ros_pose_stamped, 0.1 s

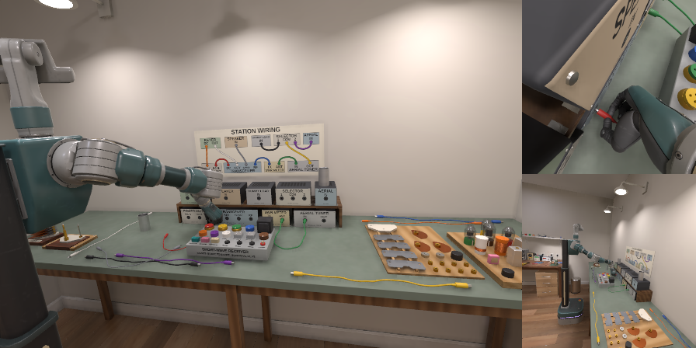R 669 -169 24, 32 40 -86, 8 -92 -39, 0, tips 19 36 106, 19 55 108, 7 46 62, -10 43 56, -22 42 50. Base. Camera -454 -697 529, 95 21 -21, 21 -98 -6
pose: {position: {x: 0.6692, y: -0.1687, z: 0.0244}, orientation: {x: -0.965, y: -0.004, z: -0.166, w: 0.205}}
gripper: {position: 0.0000}
thumb: {thumb_x: 0.0193, thumb_y: 0.0359, thumb_z: 0.1060}
index: {index_x: 0.0186, index_y: 0.0552, index_z: 0.1082}
middle: {middle_x: 0.0066, middle_y: 0.0457, middle_z: 0.0621}
ring: {ring_x: -0.0099, ring_y: 0.0435, ring_z: 0.0555}
little: {little_x: -0.0221, little_y: 0.0417, little_z: 0.0504}
base: {forward: 0.0000, left: 0.0000, turn_left: 0.000}

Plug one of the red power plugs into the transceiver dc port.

pose: {position: {x: 0.6757, y: -0.1672, z: 0.0278}, orientation: {x: -0.964, y: -0.005, z: -0.168, w: 0.205}}
thumb: {thumb_x: 0.0224, thumb_y: 0.0619, thumb_z: 0.0880}
index: {index_x: 0.0246, index_y: 0.0312, index_z: 0.0872}
middle: {middle_x: 0.0066, middle_y: 0.0457, middle_z: 0.0622}
ring: {ring_x: -0.0099, ring_y: 0.0436, ring_z: 0.0556}
little: {little_x: -0.0217, little_y: 0.0416, little_z: 0.0504}
